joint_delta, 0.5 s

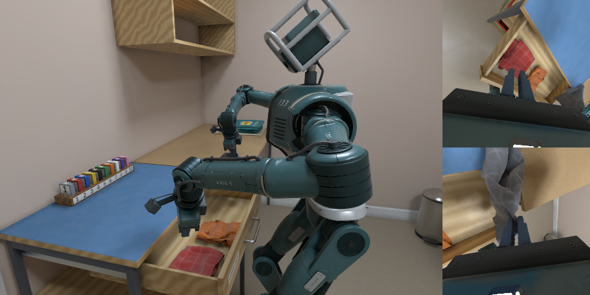R joints 102 56 -114 136 84 -105 -90, 290 -298 926, -10 -49 -87, -18 -85 50, 8. L joints 89 83 -101 117 99 -57 -134, 400 306 902, 19 -39 -90, 26 -87 43, 10. Torso joints 380. Base. Camera 247 928 1303, 8 -96 -27, -100 -8 -2

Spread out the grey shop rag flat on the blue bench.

R486489494499491503514496 B500500500
